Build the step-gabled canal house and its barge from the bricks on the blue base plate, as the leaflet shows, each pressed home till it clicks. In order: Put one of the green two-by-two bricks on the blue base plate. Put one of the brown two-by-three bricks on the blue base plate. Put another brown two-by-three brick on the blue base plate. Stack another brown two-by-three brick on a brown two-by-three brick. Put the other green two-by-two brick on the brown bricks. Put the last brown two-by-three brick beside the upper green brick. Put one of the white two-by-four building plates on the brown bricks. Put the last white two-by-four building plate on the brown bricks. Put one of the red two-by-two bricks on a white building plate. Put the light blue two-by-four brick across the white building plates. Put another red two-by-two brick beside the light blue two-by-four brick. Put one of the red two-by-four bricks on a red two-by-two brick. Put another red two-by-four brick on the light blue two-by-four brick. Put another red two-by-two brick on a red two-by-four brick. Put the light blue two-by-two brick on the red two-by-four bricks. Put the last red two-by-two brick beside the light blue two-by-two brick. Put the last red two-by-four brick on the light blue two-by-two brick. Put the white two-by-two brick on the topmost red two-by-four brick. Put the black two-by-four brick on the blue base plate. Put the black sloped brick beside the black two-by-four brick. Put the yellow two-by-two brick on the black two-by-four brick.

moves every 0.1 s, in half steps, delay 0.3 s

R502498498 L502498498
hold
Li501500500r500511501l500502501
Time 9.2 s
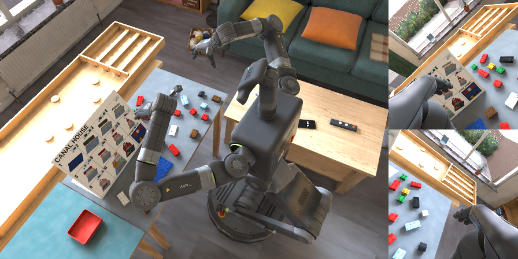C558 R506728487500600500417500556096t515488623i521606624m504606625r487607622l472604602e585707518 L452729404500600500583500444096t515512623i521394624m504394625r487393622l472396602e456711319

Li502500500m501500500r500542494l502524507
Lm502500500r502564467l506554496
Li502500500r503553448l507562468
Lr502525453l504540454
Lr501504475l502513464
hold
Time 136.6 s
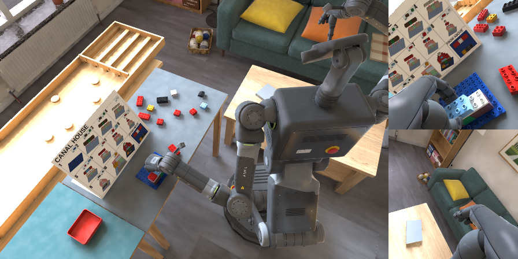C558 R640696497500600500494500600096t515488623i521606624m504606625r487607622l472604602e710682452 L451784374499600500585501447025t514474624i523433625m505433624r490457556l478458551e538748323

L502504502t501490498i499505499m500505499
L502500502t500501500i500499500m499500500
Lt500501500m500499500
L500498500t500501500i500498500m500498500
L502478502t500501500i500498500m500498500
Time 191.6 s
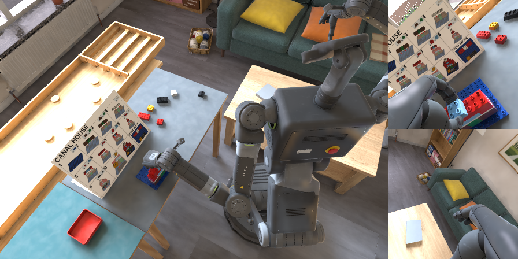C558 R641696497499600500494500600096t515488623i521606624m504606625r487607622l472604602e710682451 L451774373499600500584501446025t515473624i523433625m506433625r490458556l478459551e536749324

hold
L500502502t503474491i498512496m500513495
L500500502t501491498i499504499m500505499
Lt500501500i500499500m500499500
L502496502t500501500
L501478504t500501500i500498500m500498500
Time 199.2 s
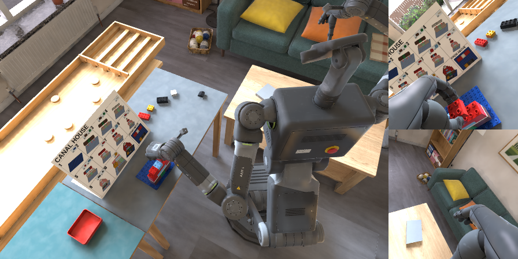C558 R640696497500600500494500600096t515488623i521606624m504606625r487607622l472604602e710682451 L455766380500600500585500447026t515474624i524434625m507434625r490457556l478458551e532745321

hold
L503502505
L505504505502502500500t503474492i498513496m499514495
L505512505
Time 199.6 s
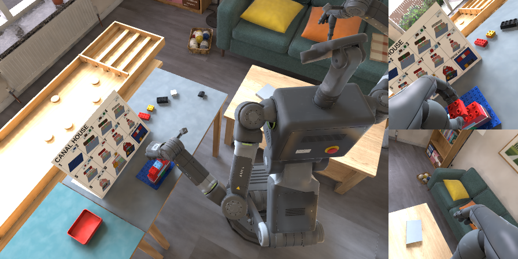C558 R640696497500600500494500600096t515488623i521606624m504606625r487607622l472604602e710682451 L455766380500600500585500447026t515474624i524434625m507434625r490457556l478458551e532745321

L504520503
L500522502
L500518500
L500512500
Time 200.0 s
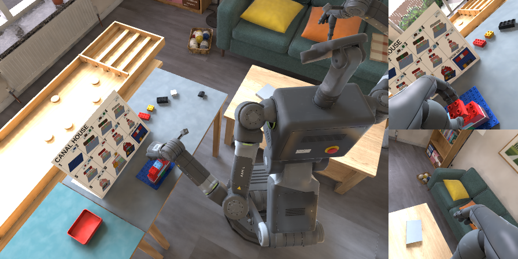C558 R640696497500600500494500600096t515488623i521606624m504606625r487607622l472604602e710682451 L456768380500600501584501446026t515475624i524434625m506434626r490457556l478458551e533745321

L500510502
L500508502
L500506502
L500504502
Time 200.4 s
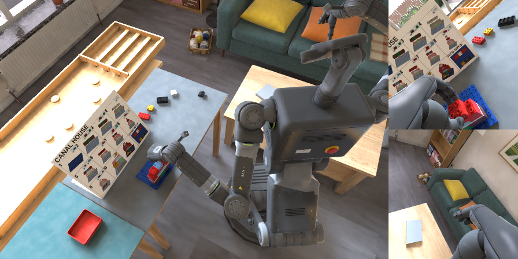C558 R640696497500600500494500600096t515488623i521606624m504606625r487607622l472604602e710682451 L456772380500600501584501446026t515475624i524434625m506434626r490457556l478458551e535747322

hold
hold
hold
L502506502t503472490
L502512502
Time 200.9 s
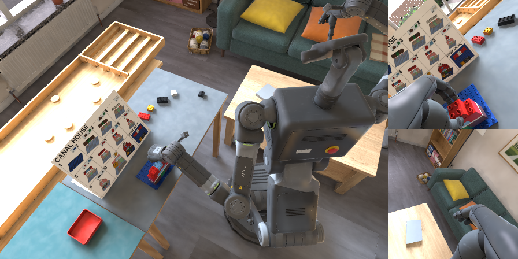C558 R640696497500600500494500600096t515488623i521606624m504606625r487607622l472604602e710682451 L456773380500600501584501446026t515475624i524434625m506434626r490457556l478458551e535747322

L500518502
L500522502t504470489i497515495m499515493
L500518502t504469489m499516493
Lt504467488i498516495
L500508500t505464486i498517494m500517493
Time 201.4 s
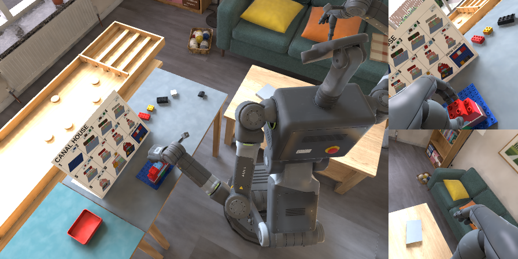C558 R640696497500600500494500600096t515488623i521606624m504606625r487607622l472604602e710682451 L456774380499600501584501446026t515475624i524434625m506434625r490457556l478458551e536748323

L500502500t505463485m500518493
Lt505464485
Lt505465486m499517493
Lt505466487
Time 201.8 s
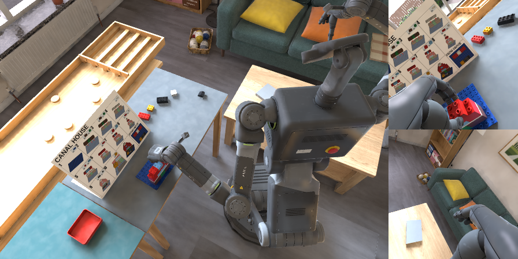C558 R640696497500600500494500600096t515488623i521606624m504606625r487607622l472604602e710682451 L456774380499600501584501446025t515475624i523434625m506434625r490457556l478458551e536748323

Lt504468488i498516495m499516493
Lt503476492i499512496m500512495
L500502502t501491498i500504499m500504499
L500500502t500501500i500499500m500499500
Lt500501500
L501500504t500501500i499498500m500498500
L506500525498498500500t500501500i500498500m500498500
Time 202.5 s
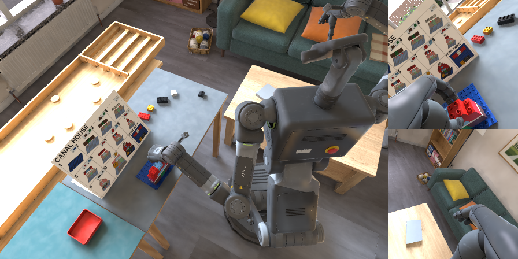C558 R640696497500600500494500600096t515488623i521606624m504606625r487607622l472604602e710682451 L456774380500600501584501446027t515475624i524434625m507434625r490457556l478458551e536748322

L513500552498496500500t500505500i500494500m500494500r500501501l500501501
L518498585496494501500t500510500i500489500m500489500r500501502l500500503
L520498610495492503500t501515500i500484500m500485500r500502506l500501503
L516498626493490503500t500516500i500482500m500483500r500501504l501502506
